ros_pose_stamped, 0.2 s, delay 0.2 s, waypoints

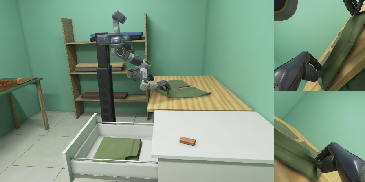R 499 -216 269, 61 31 -73, 63 38 68, 0, tips 16 38 124, 21 52 126, 2 47 125, -13 47 122, -27 49 110. L 350 76 267, 60 30 -74, -79 10 -60, 0, tips 15 -39 124, 21 -49 125, 6 -52 126, -13 -47 122, -28 -49 109. Base. Camera 438 -1754 747, -13 94 -30, 99 12 -4
right_pose: {position: {x: 0.4995, y: -0.2157, z: 0.2686}, orientation: {x: 0.468, y: 0.805, z: 0.305, w: 0.199}}
right_gripper: {position: 0.0000}
right_thumb: {thumb_x: 0.0157, thumb_y: 0.0378, thumb_z: 0.1244}
right_index: {index_x: 0.0211, index_y: 0.0520, index_z: 0.1261}
right_middle: {middle_x: 0.0023, middle_y: 0.0465, middle_z: 0.1253}
right_ring: {ring_x: -0.0125, ring_y: 0.0469, ring_z: 0.1220}
right_little: {little_x: -0.0273, little_y: 0.0488, little_z: 0.1096}
left_pose: {position: {x: 0.3505, y: 0.0763, z: 0.2673}, orientation: {x: -0.659, y: 0.659, z: -0.113, w: 0.344}}
left_gripper: {position: 0.0000}
left_thumb: {thumb_x: 0.0151, thumb_y: -0.0392, thumb_z: 0.1242}
left_index: {index_x: 0.0208, index_y: -0.0494, index_z: 0.1254}
left_middle: {middle_x: 0.0057, middle_y: -0.0516, middle_z: 0.1260}
left_ring: {ring_x: -0.0125, ring_y: -0.0472, ring_z: 0.1215}
left_little: {little_x: -0.0276, little_y: -0.0487, little_z: 0.1092}
base: {forward: 0.0000, left: 0.0000, turn_left: 0.000}

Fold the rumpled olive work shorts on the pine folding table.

right_pose: {position: {x: 0.4937, y: -0.2185, z: 0.2757}, orientation: {x: 0.446, y: 0.770, z: 0.383, w: 0.247}}
right_thumb: {thumb_x: 0.0189, thumb_y: 0.0697, thumb_z: 0.1087}
right_index: {index_x: 0.0191, index_y: 0.0315, index_z: 0.1170}
right_middle: {middle_x: 0.0047, middle_y: 0.0393, middle_z: 0.1209}
right_ring: {ring_x: -0.0125, ring_y: 0.0475, ring_z: 0.1220}
right_little: {little_x: -0.0271, little_y: 0.0495, little_z: 0.1095}
left_pose: {position: {x: 0.3451, y: 0.0734, z: 0.2746}, orientation: {x: -0.630, y: 0.631, z: -0.139, w: 0.431}}
left_thumb: {thumb_x: 0.0186, thumb_y: -0.0692, thumb_z: 0.1096}
left_index: {index_x: 0.0191, index_y: -0.0316, index_z: 0.1170}
left_middle: {middle_x: 0.0052, middle_y: -0.0411, middle_z: 0.1203}
left_little: {little_x: -0.0277, little_y: -0.0490, little_z: 0.1092}
base: {forward: -0.0003, left: -0.0002, turn_left: 0.000}
